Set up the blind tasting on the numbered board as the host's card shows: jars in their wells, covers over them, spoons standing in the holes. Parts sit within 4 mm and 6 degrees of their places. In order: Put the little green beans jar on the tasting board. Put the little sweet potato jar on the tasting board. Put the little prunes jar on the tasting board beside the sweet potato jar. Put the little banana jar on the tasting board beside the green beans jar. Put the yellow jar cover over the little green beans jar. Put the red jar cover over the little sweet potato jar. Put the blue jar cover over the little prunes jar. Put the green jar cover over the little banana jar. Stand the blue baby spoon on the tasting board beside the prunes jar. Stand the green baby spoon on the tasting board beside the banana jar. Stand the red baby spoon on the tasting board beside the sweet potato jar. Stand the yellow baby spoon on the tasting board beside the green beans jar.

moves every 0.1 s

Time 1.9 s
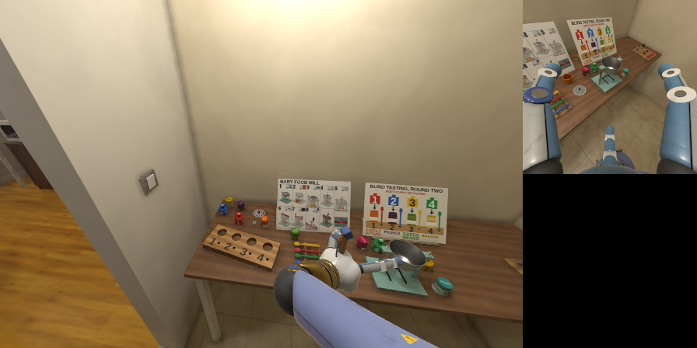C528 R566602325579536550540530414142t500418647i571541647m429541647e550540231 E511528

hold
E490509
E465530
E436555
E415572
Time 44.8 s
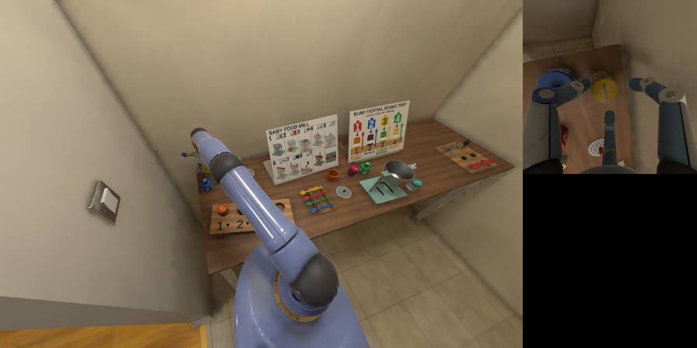C550 R427675412482596522537486592064t500460647i535520646m466520646e479592331 E486550

R500519500t500502500
R501514500t500505499i493496499m507496499
R501507500t500501500i500500501m500500501
Rt500504499i496498499m504498499
Rt500500501i501501501m499501501
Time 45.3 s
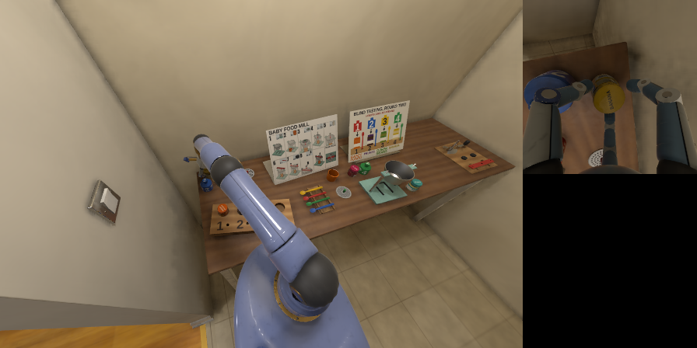C550 R427681412482596522537486592054t500465646i530517646m470517646e478595332 E486550

hold
Rt500501501i499499501m501499501
Rt500508500i493496500m507496500
Rt500513500i489494500m511494500
Rt500504499i495497499m505497499
Rt500505498i493496497m507496497
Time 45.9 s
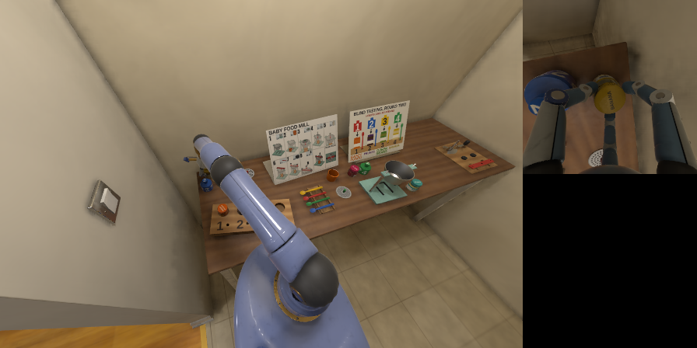C550 R427681412482596522537486592042t500471647i525514647m475514647e478595332 E486550

Rt500507496i489494495m510494495
Rt500508497i490495496
hold
hold
R500488500
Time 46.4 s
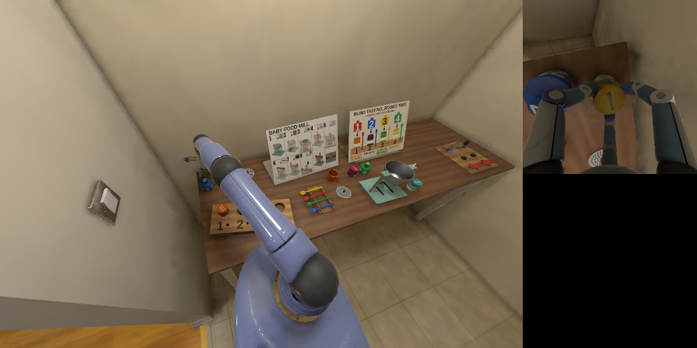C550 R427681412482596522537486592039t500472646i524514646m476513646e478595332 E486550

R502476499
R511471493500499500500
R522471487500496500500
R533474482500493500500
R540479477499492500500
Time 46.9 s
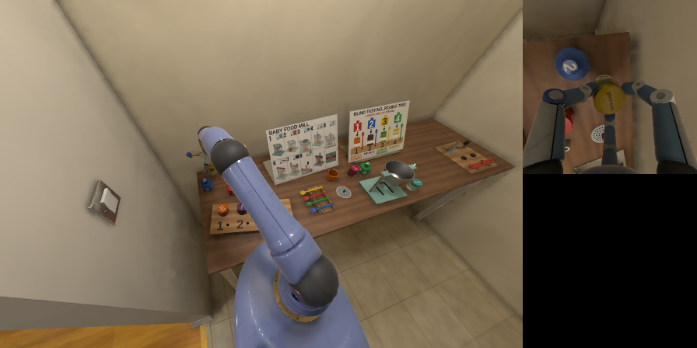C550 R438667405480596522531485594039t500472646i524514646m476513646e483576327 E486550

R544482475499491500500
R544484475499490499500i492494497
R544487475499491499500
R545490475499491500500
R545493475499490500500
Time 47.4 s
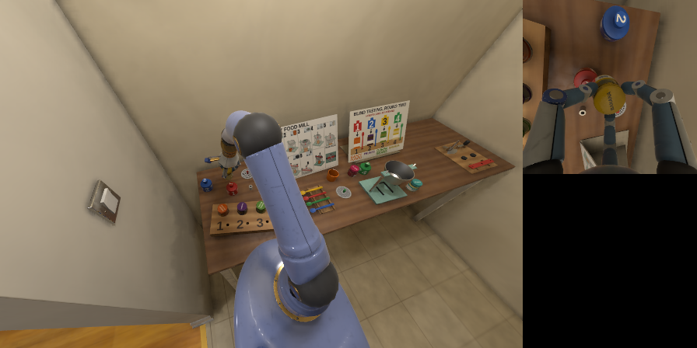C550 R463660392477596518514485598039t500472646i524513646m476514646e501554320 E486550

R545495475498490499500e528479489
R545498475498491499500e527482489
R546499475499491500500e529483489
R546499475499491500500
R546500474499490500500
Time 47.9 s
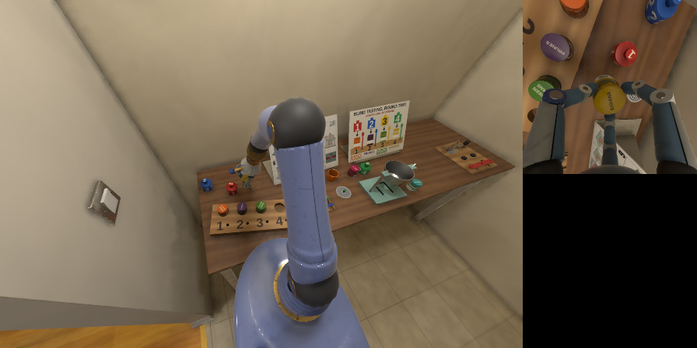C550 R488659378474596513496485599039t500472646i524513646m476514646e517543313 E486550

R545501475499490500500
R545501475499491500500
R545502475499491500500
R544504476499491500500
R542506477499491500500
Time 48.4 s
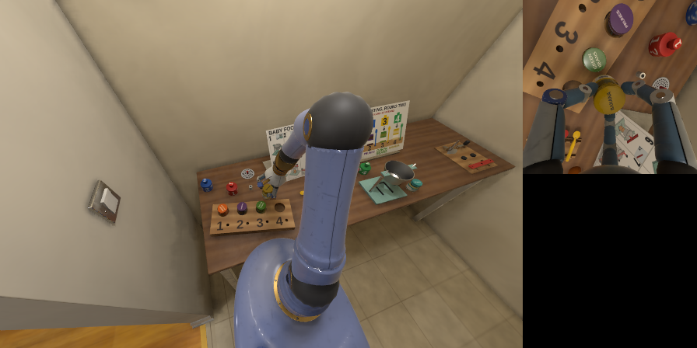C550 R512661364472596508479485597039t500472646i524513646m476514646e531539307 E486550

R540509478499491500500
R531513483500494500500
R520516489500497499500
R509517495499498499500
R502516499
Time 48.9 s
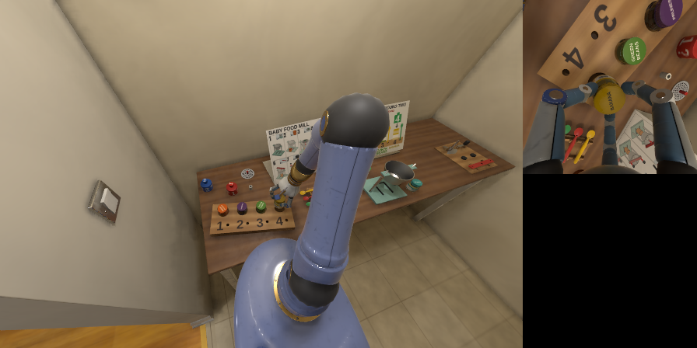C550 R524669357472596505470486594039t500472646i524513646m476514646e538540309 E486550

R501509500
hold
hold
hold
R500500500
R500502500501500499500
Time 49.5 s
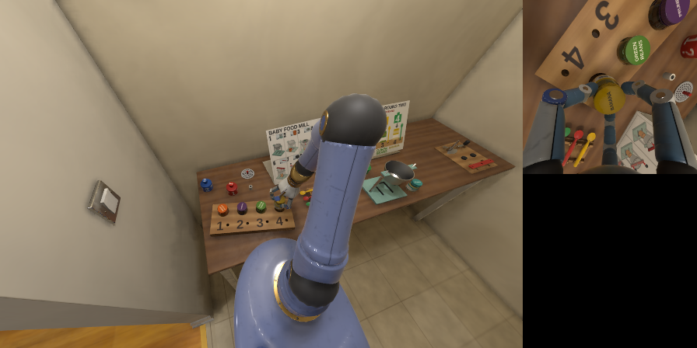C550 R524671357472596505470486594039t500472646i524513646m476514646e539541312 E486550

R501504499i491495497m508494497
R501505499500500499500
R501505499500500498500
R501504499
R501504499
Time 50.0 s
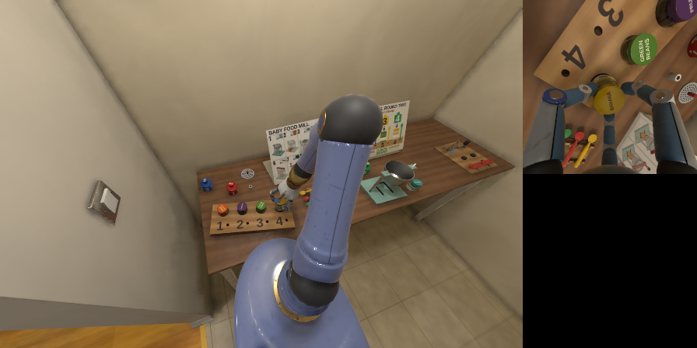C550 R525673357475597506470486594039t500472646i524513646m476513646e539542313 E486550

R501505500
R500505501
R500505500
R500505500
R500505500
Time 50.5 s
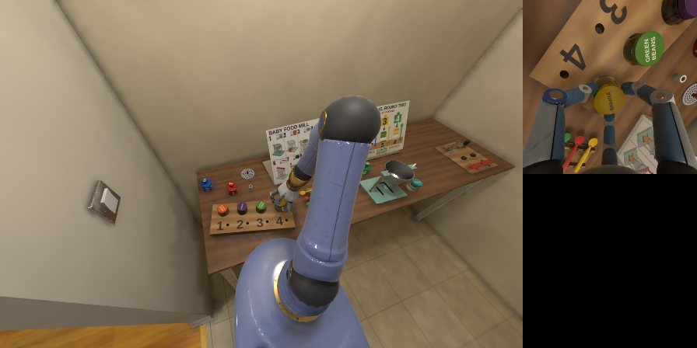C550 R525677357475597506470486594039t500472646i524513646m476513646e540544316 E486550

R500505500
R500505500
R500505500
R500504499
R500502499
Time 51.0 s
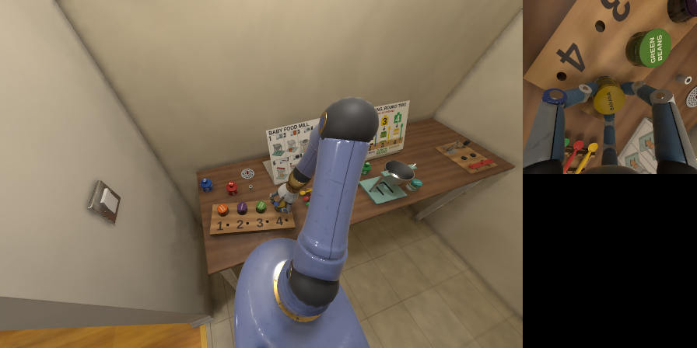C550 R525680357475597506470486594039t500472646i524513646m476513646e541546318 E486550

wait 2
Rm510495496
Rt500505498i494496497m507496497
Rt500502499i498499499m502499499
Rt500499500i500501500m499500500
Rt500499500i501501500
Rt500498500i501501500m498501500
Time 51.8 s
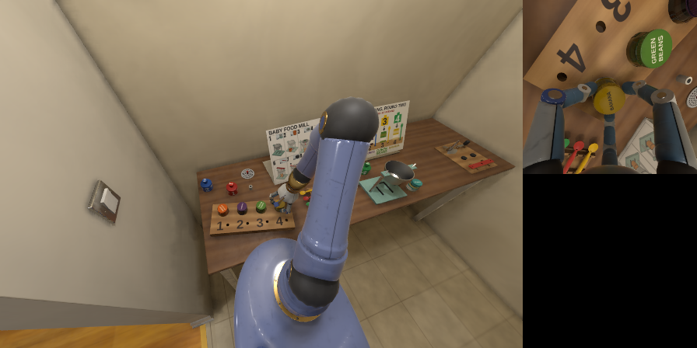C550 R525680357475597506470486594042t500471646i525514646m475514646e541546318 E486550

Rt500498500i502501500m498501500
Rt500496500i503502500m496502500
Rt500497500i503502500
Rm497502500
Ri502501500
Rt500499500
hold
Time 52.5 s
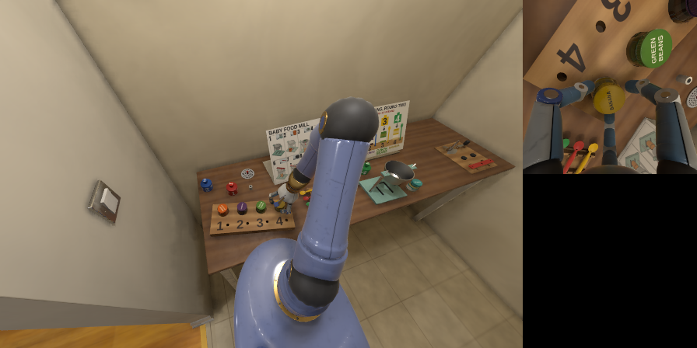C550 R525680357475597506470486594053t500466646i529517646m470517646e541546318 E486550

hold
hold
R501491500t500494500i505503500m495503500
R501480501
R503475501501500501500
R508475503501500504500
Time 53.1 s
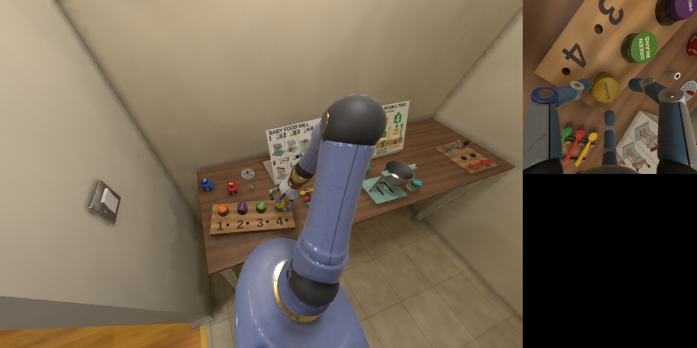C550 R526671357473596507470485594064t500460646i534520646m465519646e540542313 E486550

R520475508502500509500m500501500
R530476512503500514500
R535476514504500516500
R536477515505500517500
R537477515505500517500
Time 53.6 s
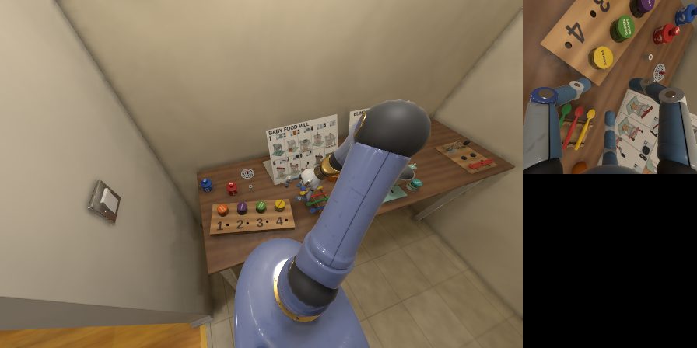C550 R543658364450585513476472593064t500460646i535520646m466520646e553541307 E486550

R537477515504500517500
R534479514504500515500
R529482511504500513500
R521486508503500509500
R515491506501500505500
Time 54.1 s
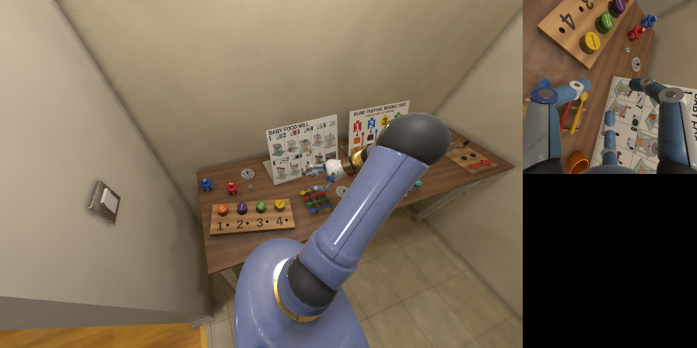C550 R558647370432572517483462591064t500460646i535520646m466520646e566548309 E486550

R507496503
hold
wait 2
R500500501
B500498500
B500492500
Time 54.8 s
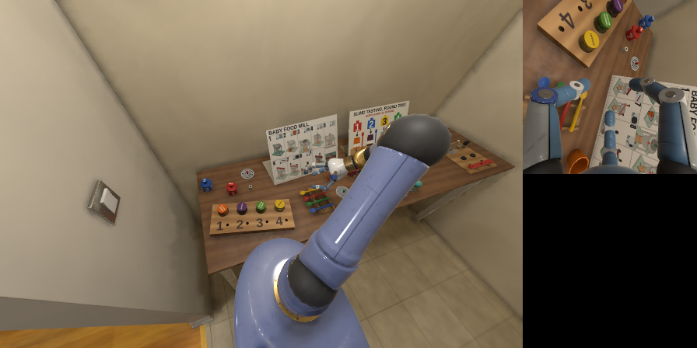C550 R559647370432571517483462591064t500460646i535520646m466520646e567549309 E486550

B500483500
B501474500
B501467500
B501461500
B501456499
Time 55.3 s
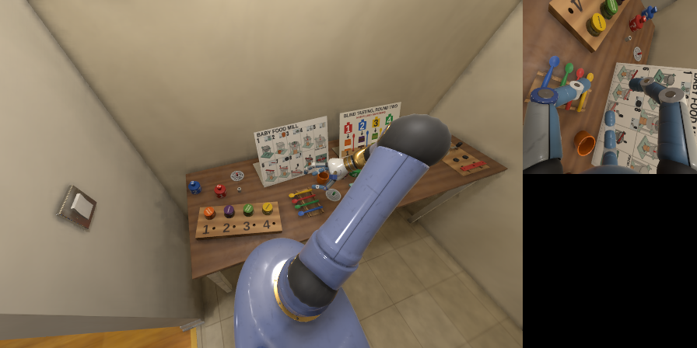C550 R559647370432571517483462591064t500460646i535520646m466520646e565549309 E486550

B501452499
B501449500
B501450500
B501452500
B501455500
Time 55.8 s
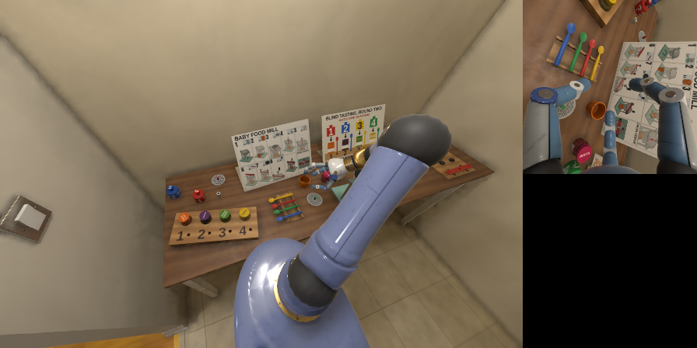C550 R559647370432571517483462591064t500460646i535520646m466520646e565549309 E486550

B500459499
B500466499
B501473500
B501482500
B500491500
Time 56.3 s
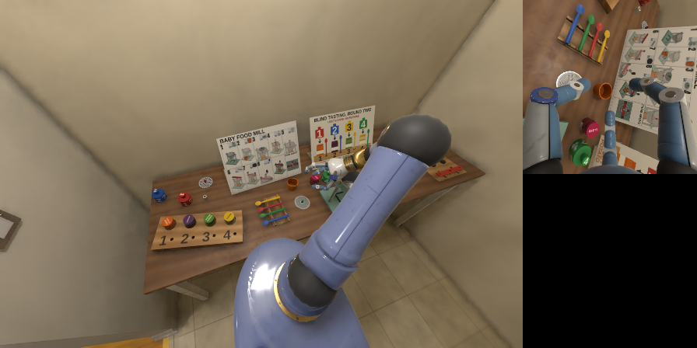C550 R559647370431571517483462591064t500460646i535520646m466520646e566549309 E486550

hold
hold
R500500500
hold
hold
hold
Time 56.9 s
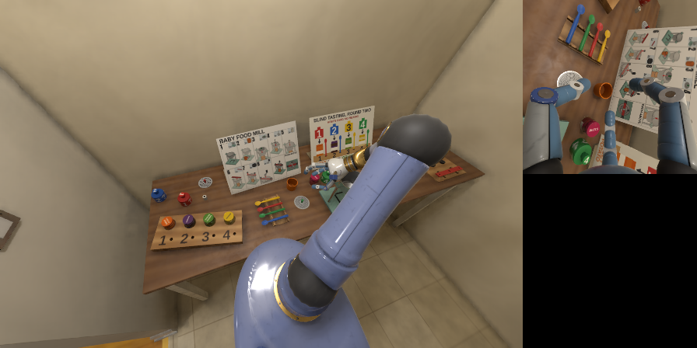C550 R559647370432571517483462591064t500460646i535520646m466520646e567549309 E486550

R510494504499502500500t500496500i504502500m496502500
R522488509497505499500
R531484512494513498500
R537482514490521497500
R538481514489525497500
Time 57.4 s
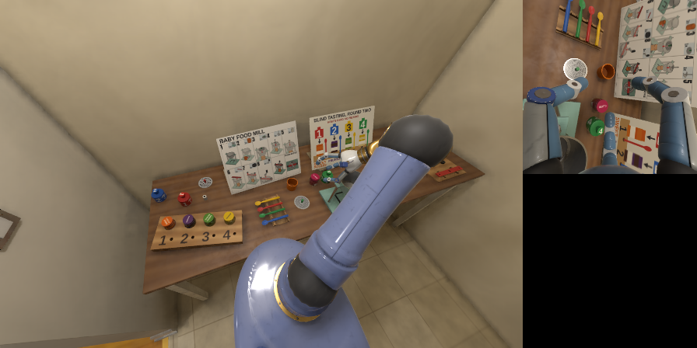C550 R574639376439575524505473596072t500456646i538522646m462522646e568549309 E486550

R537483515489527497500
R536486515490527497500
R536488514491527498500
R536490514491527499500
R536492514491528500500
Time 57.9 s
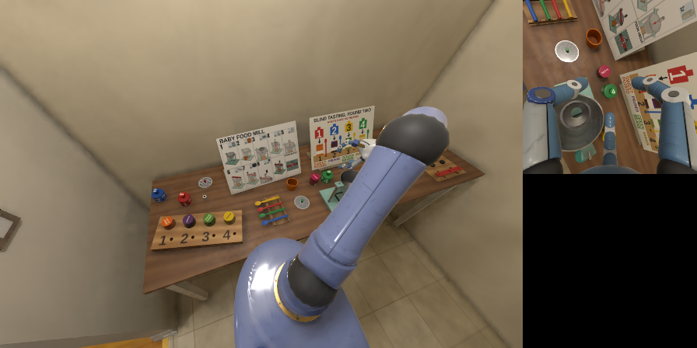C550 R595632384457583536553490584072t500456646i538522646m462522646e567549310 E486550

R534494514491528500500
R534496514491527500500
R534499514492527499500
R534502514492528499500
R533506513492528499500
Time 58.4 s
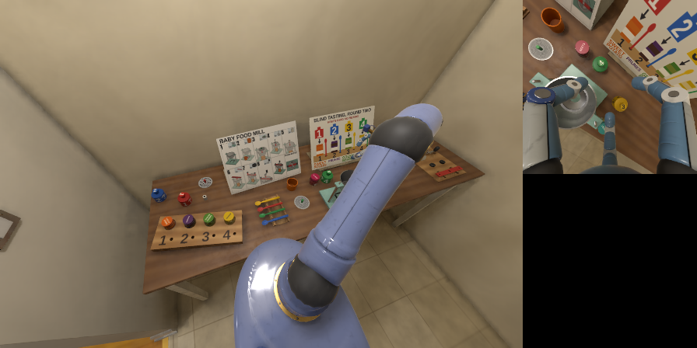C550 R615631392477589540588502547072t500456646i538522646m462522646e568554316 E486550

R531510513492528499500
R529516513492528498500
R527520512493528497500
R524524511493528496500
R521527509493528496500
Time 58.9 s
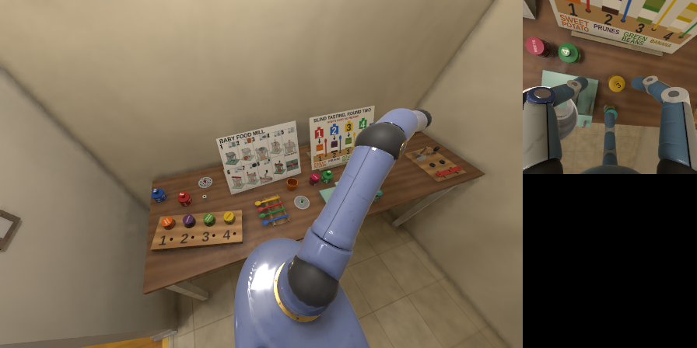C550 R630641398500595532600502495072t500456646i538522646m462522646e569564327 E486550

R516528507494526495500
R513526506496522494500
R509520505497517495500
R505514503498511497500
R502508501499505498500
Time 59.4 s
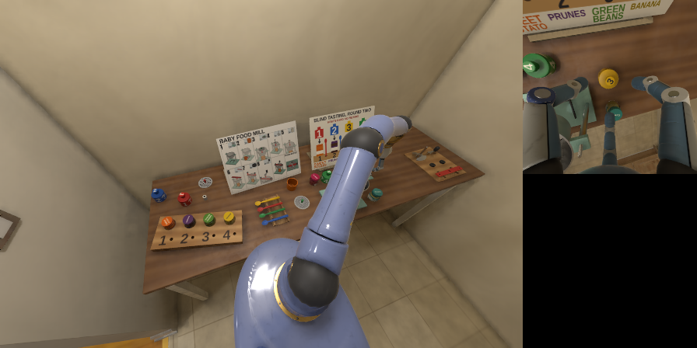C550 R636652401515596524593494463072t500456646i538522646m462522646e566573335 E486550

hold
R500500499
R501500499500500500500
R501501500500501500500
R501506500499503499500
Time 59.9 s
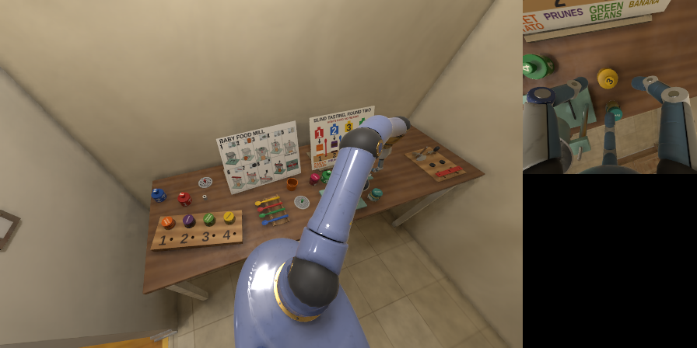C550 R637653401517596523592494461072t500456646i538522646m462522646e565573336 E486550

R502512500499506498500
R504519501499510497500
R504522501499513496500
R505523501499514495500
R505523501499514495500
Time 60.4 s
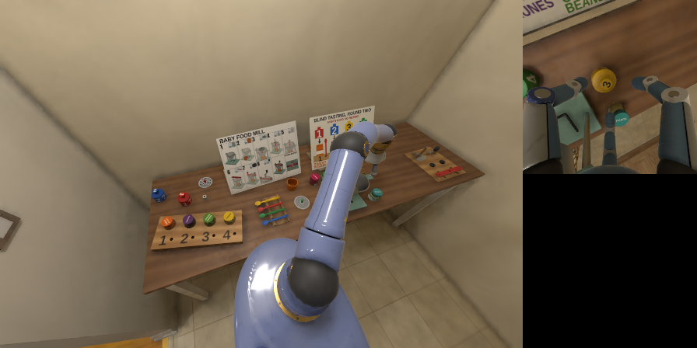C550 R639664401527595517581487442072t500456646i538522646m462522646e562580341 E486550

R504522501498513495500
R503518501499511495500
R503514500500508497500
R501511499499505498500
R501506500
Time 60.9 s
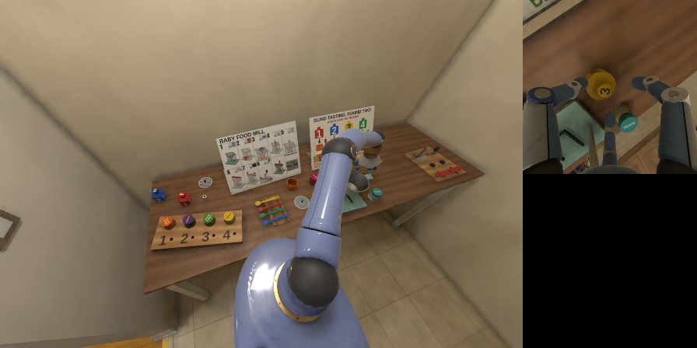C550 R641672401535593510570482431072t500456646i538522646m462522646e560589345 E486550

hold
hold
hold
R499509501
R498519501
R499525501
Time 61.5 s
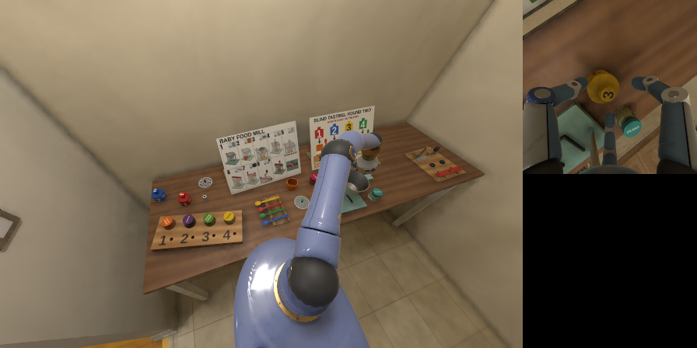C550 R641677402535593510570481431072t500456646i538522646m462522646e560591346 E486550

R499526500t500502500i498499500m502499500
R500521500i497499500
R500515499t500505499i493496499m507496499
R499508499t500500501i500500501m500500501
Rt500503500i496498500m504498500
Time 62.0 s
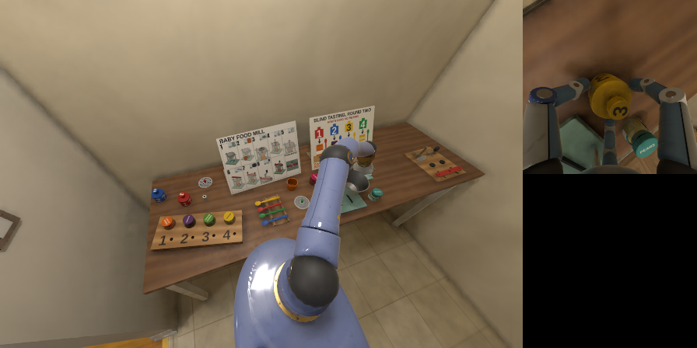C550 R641687401535593510570481431064t500459646i534520646m466520646e561597347 E486550

Rt500501501i501500501m500500501
Rt500503499i496498499m504497499
Rt500501500i499499500m501499500
Rt500506500i494497500m506497500
Rt500511500i490494500m510495500
Rt500500501i499500500m502499500
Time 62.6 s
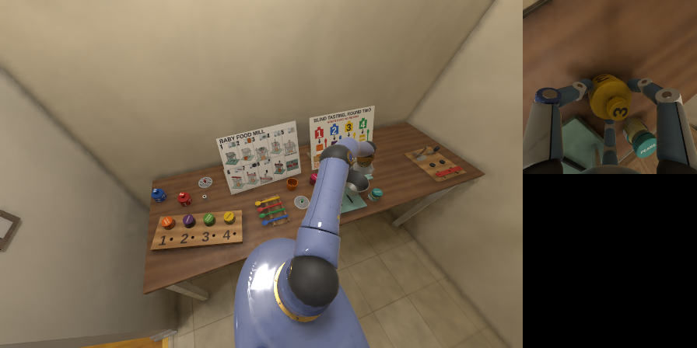C550 R640687402535593510570482431057t500464647i532519648m469518647e561597347 E486550

Rt500502499i495497498m504497498
Ri494496497m505496497
Rt500504498m505497498
Ri495497499
hold
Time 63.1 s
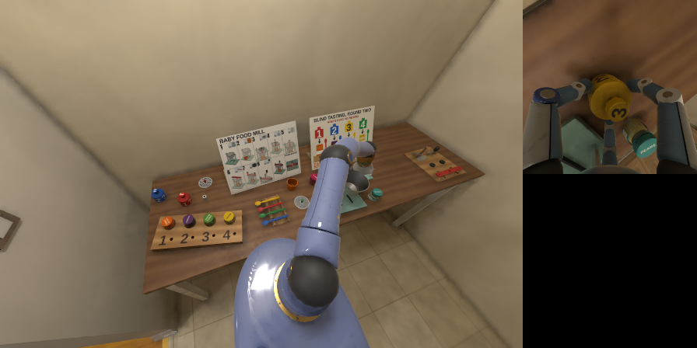C550 R640687402535593510570482431057t500462646i531518646m469518646e561597347 E486550

hold
R500487500
R500472501
R498458504499497501500
R495450506498494502500
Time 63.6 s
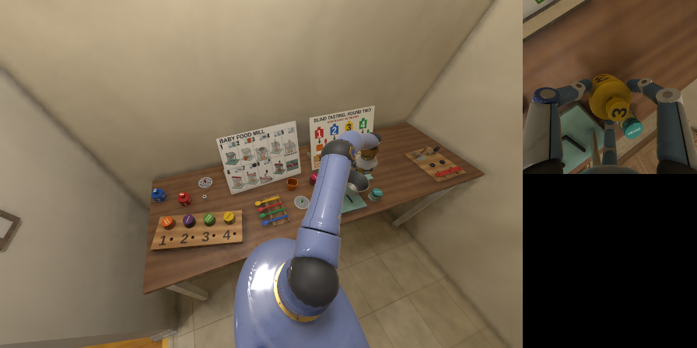C550 R640673403534594511572482433057t500462646i532518646m469518646e560591346 E486550

R492447508497491502500
R487448510496487502500
R478453512495484503500
R468461513495483504500
R457472511495482504500e480483498
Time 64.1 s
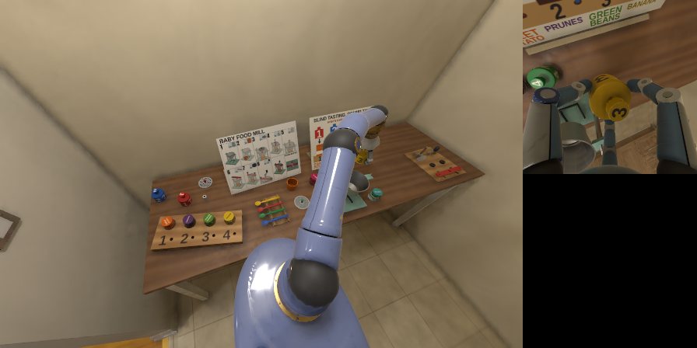C550 R627648408526596511588481457057t500462646i532518646m469518646e557579342 E486550

R449481508495482503500
R446489503496482503500
R446494499496483504500
R446498495496483504500
R446502491496482504500
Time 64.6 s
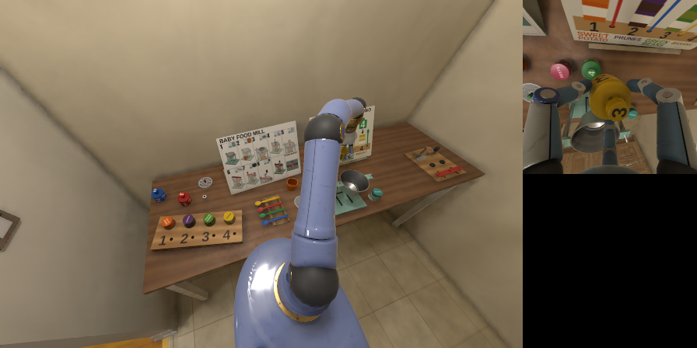C550 R598644408517598512598484490057t500462646i532518646m469518646e541566338 E486550

R446503488497482504500
R447504486497482503500
R448505484497482503500
R448505483498482504500
R449504482498482504500
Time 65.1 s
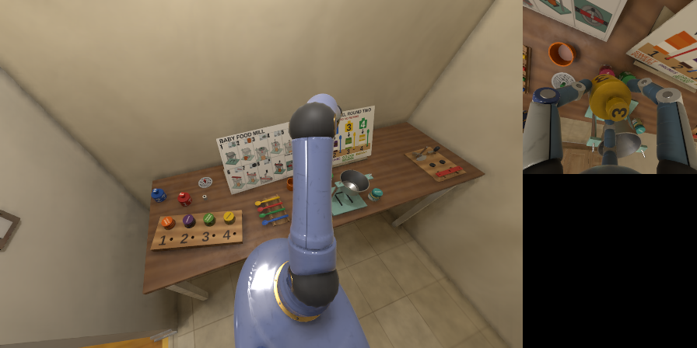C550 R568647400508599512596489525057t500462646i532518646m469518646e529553328 E486550

R450504481498482504500
R450505479499482504500m504496499
R450505478499482503500
R450504477499482503500
R451504477500482504500
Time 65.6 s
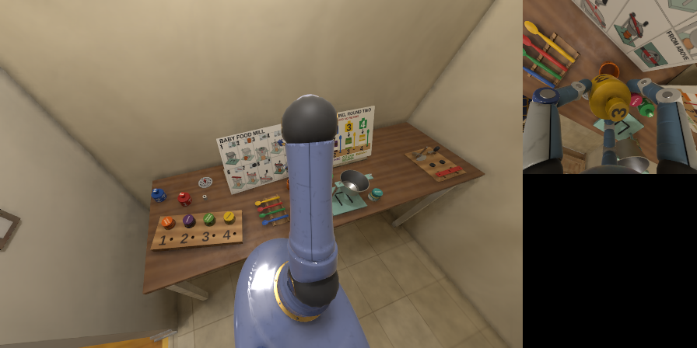C550 R540650388498599512582494557057t500462646i531518646m468517646e523544316 E486550

R451505477500482504500
R452505476500482503500
R452504476501482503500
R452504475501482504500
R453505475502482504500
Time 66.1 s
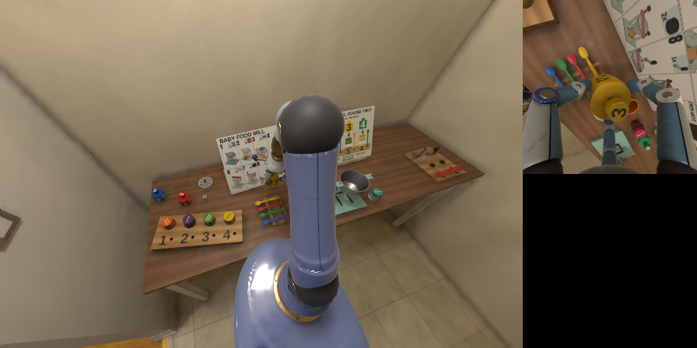C550 R512652375488599513558497581057t500462646i531518646m468517646e520539306 E486550

R453505476502482504500
R453504475502482503500i496497499m505498499
R453504474503482503500
R453504474503482504500
R454505475503483504500
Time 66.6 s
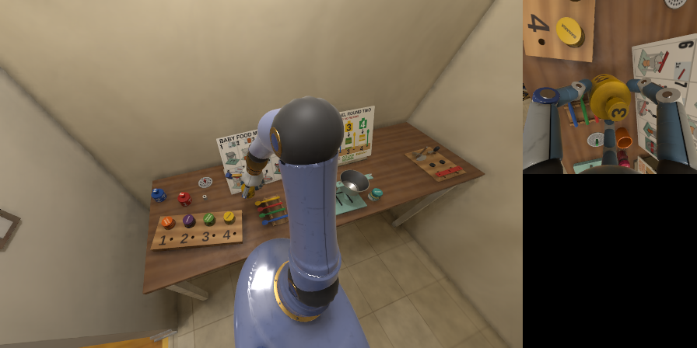C550 R486655361479597512527494596057t500462646i531518646m468517646e518536300 E486550

R454505475504483503500
R452505474504482503500
R453505474504483504500
R453505475505483504500
R454505475504485503500
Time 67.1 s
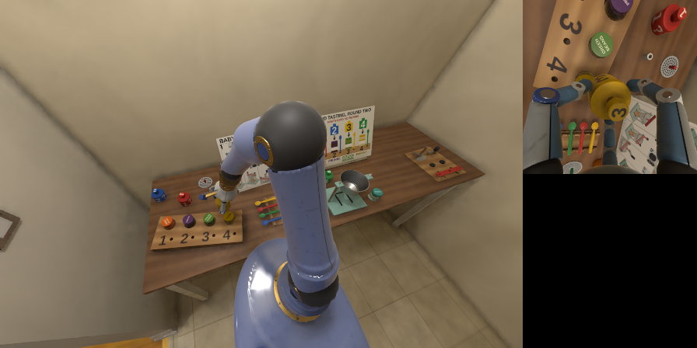C550 R459658347470595512495486599057t500462646i531518646m469518646e512537298 E486550

R456506476503488503500
R465510481503492502500
R476513488502495501500
R488516493
R496516498
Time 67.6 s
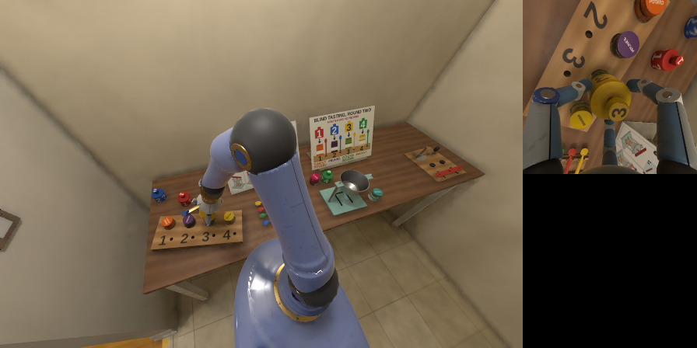C550 R445665339467594512484482597057t500462646i531518646m469517646e503541300 E486550

R500510500500500501500
hold
hold
hold
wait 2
R498503500500500499500
